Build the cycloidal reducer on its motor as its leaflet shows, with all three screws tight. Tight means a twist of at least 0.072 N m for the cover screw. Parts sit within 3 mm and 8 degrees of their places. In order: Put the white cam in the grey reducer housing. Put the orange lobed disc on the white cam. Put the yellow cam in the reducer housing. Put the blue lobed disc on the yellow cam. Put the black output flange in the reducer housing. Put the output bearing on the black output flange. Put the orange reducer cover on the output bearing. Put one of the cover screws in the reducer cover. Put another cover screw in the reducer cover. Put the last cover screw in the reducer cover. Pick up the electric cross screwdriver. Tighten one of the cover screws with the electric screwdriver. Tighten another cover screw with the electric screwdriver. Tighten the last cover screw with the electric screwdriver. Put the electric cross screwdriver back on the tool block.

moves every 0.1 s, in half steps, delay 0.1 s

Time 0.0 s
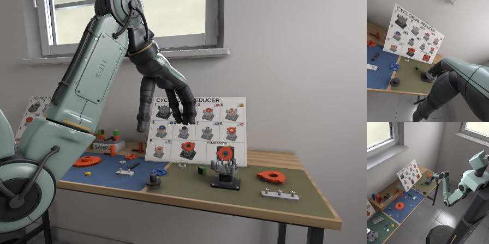C509 R487522383500600500565500576115t519487648i527625649m505626650r484626645e436535323

hold
Rm500498500
Ri497500500m500477498r500488501
Ri495500500m501448482r500451492
Ri493500499m502436455r502430465
Rm502454450r503441438
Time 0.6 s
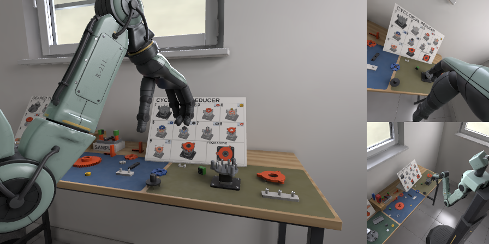C509 R487522383500600500566500576091t519487648i522623649m506572629r483575635e436535323

Rm502481465r503473445
Rr501495471
Rm500499493r500500491
Rm500500494r500500498
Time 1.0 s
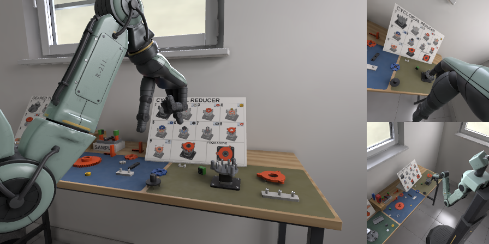C509 R487522383500600500566500576081t520487647i520621650m508553594r486548581e436535323

Rm500500496 B504500503
B513500510
B525500520
B536501530
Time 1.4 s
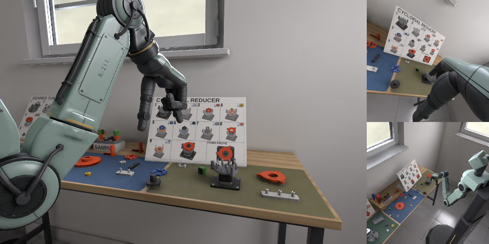C509 R488521389501600501563499577081t520487647i520621650m508553590r486548580e439535328

R503504508 B545502537
B551502540
R498500501 B554502541
B552502541
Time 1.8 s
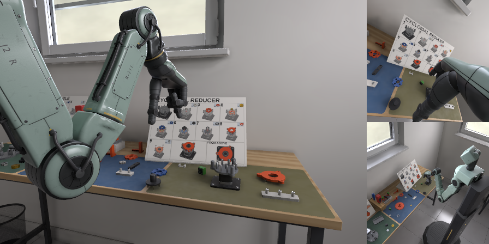C509 R488522417500600500553500585081t520487647i520621650m508553590r486548580e447535349

B548502538
B540501532
B531501524
B519500515
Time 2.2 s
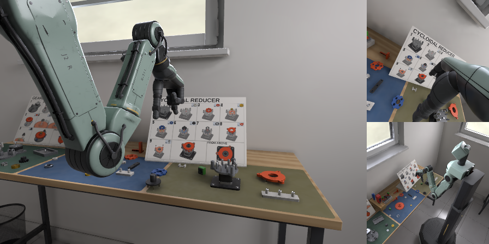C509 R485522440500600500544500590081t520487647i520621650m508553590r486548580e451535368

hold
hold
R480498503t500501500i499500500 B500500500
R458506515500502500500t500504501i500497500
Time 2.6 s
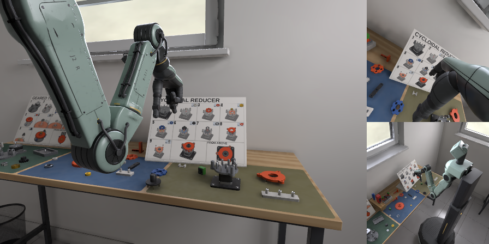C509 R484522441500600501544499590080t520487648i520620650m508553590r486548580e451535370

R436520529500506500500t500507501i500494500
R419530532500506500500t500509501i500491500
R408532531500506500500t500510500i500490500
R409532532500506500500t500510500i500490500
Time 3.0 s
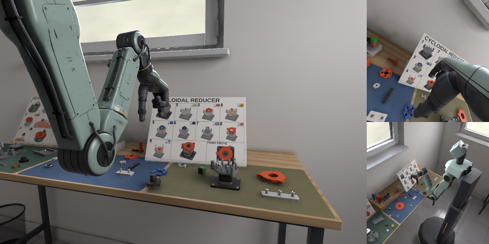C509 R467527448500600500548500588065t520498649i519610650m508553590r486548580e443537367

R411534536500506500500t500511500i500490497
R411534536501506502500t500510499i500490491
R410534534501506502500t500510495i501490486
R409534532501506502500t500511487i502491484
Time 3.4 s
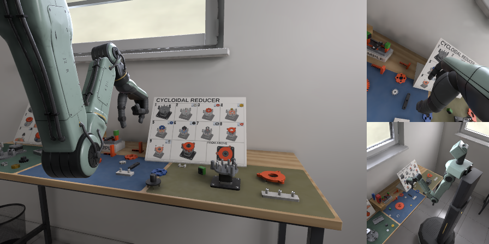C509 R447535456501600500552500585044t520511647i520595641m508553590r486548580e436537366

R409532532501506502500t502511482i502491489
R410534534501506502500t502508485i502491495
R410534537501504502500t501508492i501490499
R408532535501504502500t500509498i500495500
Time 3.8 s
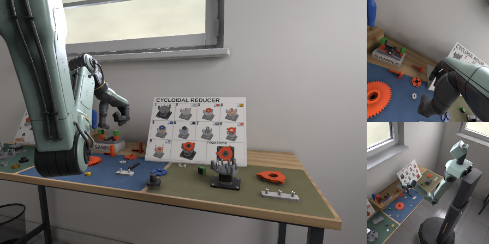C509 R426542463501600500556500583025t522524629i523583630m508553590r486548580e430537369

R410532534501506502500t500509500i500495500
R410532534501506502500i500497500
R410534534500506500500t500501500
R410534534500506500500t500501500i500499500
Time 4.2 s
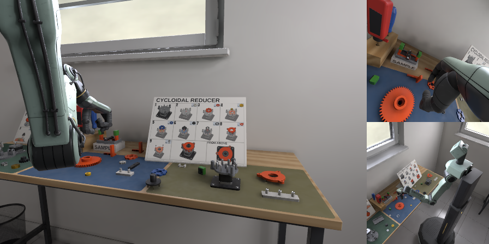C509 R406550470501600500560499580014t522532629i523578631m508553590r486548580e422534375

R412538533501506502500t500502500
R416544532501506502500t501502499i501496499m500500499r500500499
R430554526501506502500i500499500m500499500r500501500
R444562523501504502500t500501500i500501500m500500501
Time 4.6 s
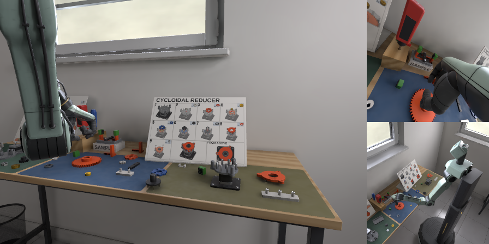C509 R388560477501600500564499577011t523534628i524576630m508552589r486548579e413530381

R469562512501502502500m500500501
R488552504502502503500
R500530500r500499500
hold
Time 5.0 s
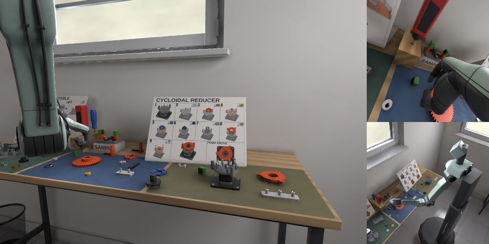C509 R383571479500600500566499575011t522535629i523578630m508552590r486549580e412530381

hold
hold
R497484500500484500500t500498500i500502500
R489470499500470500500
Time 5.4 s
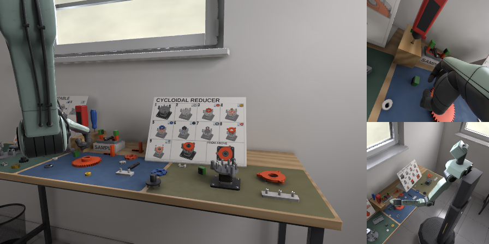C509 R383569479500600501562499579012t522534629i523579630m508552590r486548580e413530381

R480468497500466500500
R472476496500464500500
R463484498500464500500
R460492498498464501500
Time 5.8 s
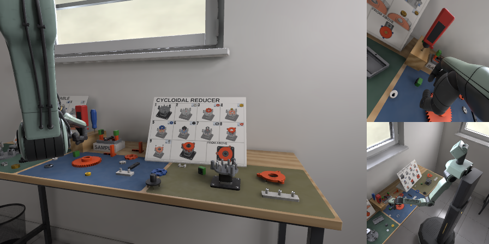C509 R377564478500600501538499592014t522533629i523580630m508552590r486548580e414531379

R460496498498464501500
R462500496500464500500
R462504496500464500500
R462510496501466502500
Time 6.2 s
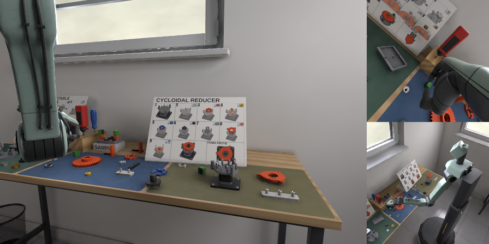C509 R368564478501600500511500599014t522533629i523580630m508552590r486548580e414531378

R465518497500466503500
R469524496498464501500
R478530497500464500500
R486536498501466502500
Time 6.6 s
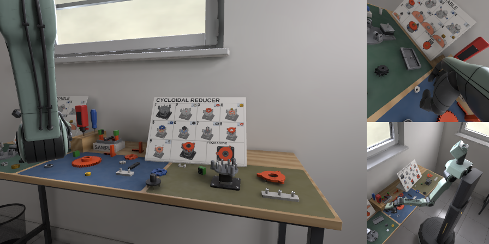C509 R361569477501600500484500599014t522533629i523580630m508552590r486548580e415532377

R493538500500468503500
R497536500500472503500
R500532500501484502500
R502524499
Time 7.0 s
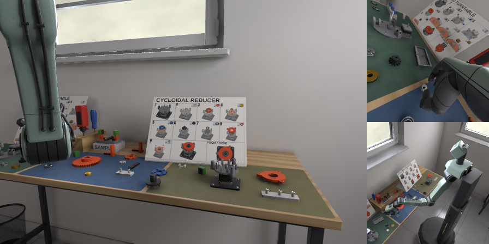C509 R360576477500600500465500594014t522533629i523580630m508552590r486548580e417533376

R502514499500500500500
hold
hold
hold
R497500500
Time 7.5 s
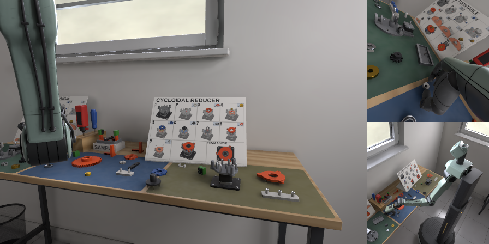C509 R360578477500600500465500594014t522533629i523580630m508552590r486548580e418533376

R493502500
R493504500
R497506500
R500508500
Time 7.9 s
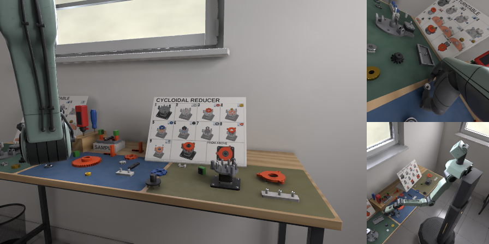C509 R359579477500600500465500594014t522533629i523580630m508552590r486548580e417533376

R502508499
R500500500i499500501
hold
hold
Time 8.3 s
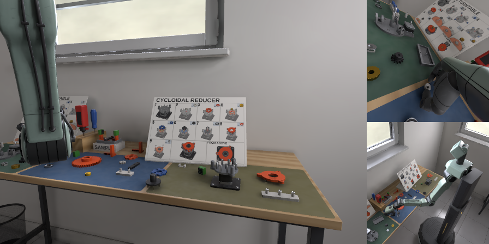C509 R359579477500600500465500594014t522533629i523580630m508552590r486548580e417533376

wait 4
R502498499
R502494499
R500494500
hold
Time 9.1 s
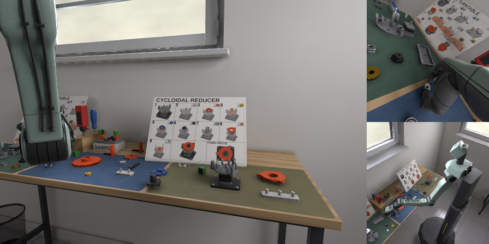C509 R359578477500600500465500594014t522533629i523580631m508552590r486548580e417533376

hold
hold
Rt500504500i500496500
Rt500505500i501495500
Ri501494500
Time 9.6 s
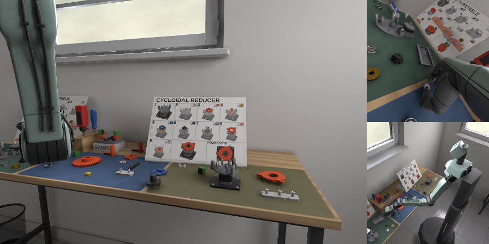C509 R359578477500600500465500594010t522536629i523577631m508552590r486548580e417533376

Ri501494500
Rt500501500i500495500
Rt500501500i500494500
Rt500497500i501494500
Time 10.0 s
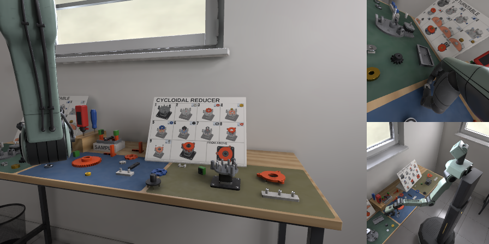C509 R359578477500600500465500594005t522538629i524571631m508552590r486548580e417533376

Rt500500499i500498499m500500499
Rt501503498i501498497m500500497r500501497
Rt501505498i500499498m500499496r500500496
R500496500t501506498i501496498m500500496
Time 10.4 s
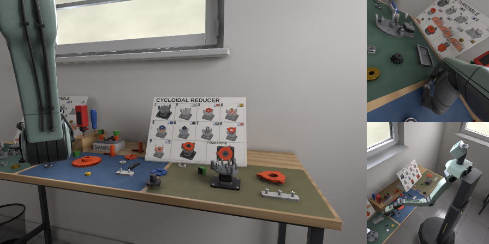C509 R359578477500600500465500594005t523537628i524570630m508552587r486549577e417533376

R500488500m500500496r500500497
R500478500t500505498m500500496r500500497
R500470500m500500496r500500497
R500474500m500500496r500501497
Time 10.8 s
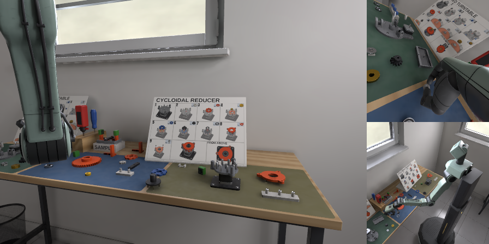C509 R359574477500600500465500594005t522537629i525570631m508552582r486548573e417532377

R500486500m500500496r500501497
hold
Rm500501497r500501497
hold
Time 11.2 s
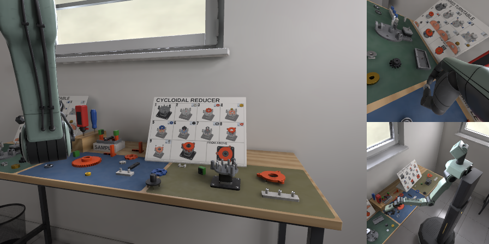C509 R359572477500600500465500594005t522537629i525570631m508552578r486550570e417532377

R506478498500504500500
R518442494500516500500m500501499r500502498
R539424485500524500500
R563430474500528500500
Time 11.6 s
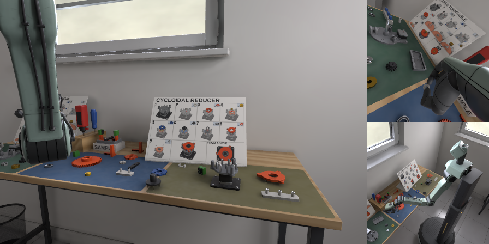C509 R363562475500600501475499597005t522537629i525570631m508554576r486552567e417532376

R586448467499530498500
R598466463499530498500
R602482462499528498500
R604492461499530498500
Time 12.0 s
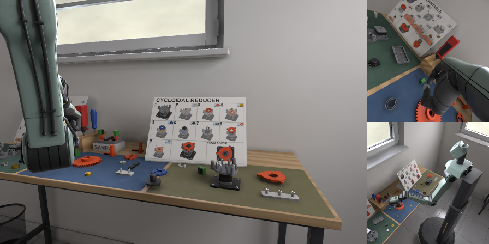C509 R384553468500600501497499600005t522537629i525570631m508554576r486552567e424536369

R604498461499530498500
R604500461499530498500
R605502459498530497500
R605502459498530497500
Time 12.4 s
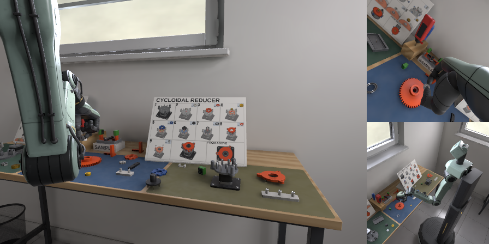C509 R406553459500600501520499598005t522537629i525570631m508554576r486552567e431539358

R605502459499530498500
R604502461499530498500
R604500461499530498500
R605500459499530498500
